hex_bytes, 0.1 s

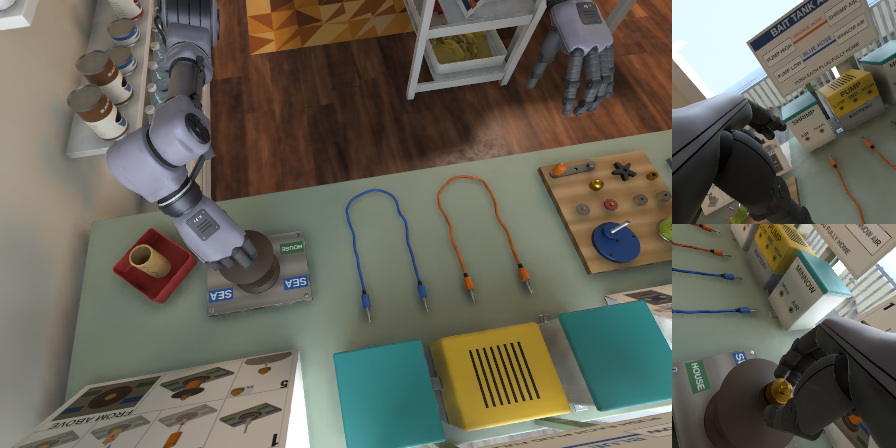R -200 591 226, -2 100 0, 73 1 -68, 29, tips 15 25 124, 22 69 125, 5 69 125, -11 40 66, -27 38 59. L 358 473 462, -2 92 -39, -19 38 90, 96, tips 15 12 123, 26 -105 124, 5 -106 125, -16 -106 122, -40 -102 103. Base. Camera 740, -4 91 42, 100 4 0

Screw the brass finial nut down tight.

7FF7F97FD80B7F754CB12800800800804811801800800800800800800800800800800800800800800800000800800800800800800800800800800800800800800800800800800
